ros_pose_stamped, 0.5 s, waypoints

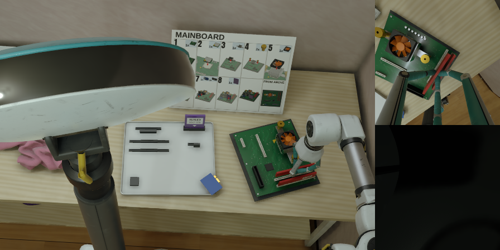R 520 -446 79, 0 0 -100, -90 -44 0, 1, tips 0 -11 198, 3 4 199, -5 3 198. Base. Camera -144 -151 1472, 48 6 -88, 17 -99 3
pose: {position: {x: 0.5195, y: -0.4458, z: 0.0793}, orientation: {x: -0.849, y: 0.529, z: -0.001, w: 0.002}}
gripper: {position: 0.0014}
thumb: {thumb_x: 0.0000, thumb_y: -0.0107, thumb_z: 0.1982}
index: {index_x: 0.0028, index_y: 0.0036, index_z: 0.1987}
middle: {middle_x: -0.0049, middle_y: 0.0035, middle_z: 0.1983}
base: {forward: 0.0000, left: 0.0000, turn_left: 0.000}

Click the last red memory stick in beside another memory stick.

pose: {position: {x: 0.5198, y: -0.4482, z: 0.0683}, orientation: {x: -0.848, y: 0.529, z: 0.000, w: 0.000}}
gripper: {position: 0.0249}
thumb: {thumb_x: 0.0000, thumb_y: 0.0097, thumb_z: 0.1902}
index: {index_x: -0.0211, index_y: -0.0124, index_z: 0.1845}
middle: {middle_x: 0.0190, middle_y: -0.0112, middle_z: 0.1860}
base: {forward: 0.0001, left: -0.0001, turn_left: 0.000}
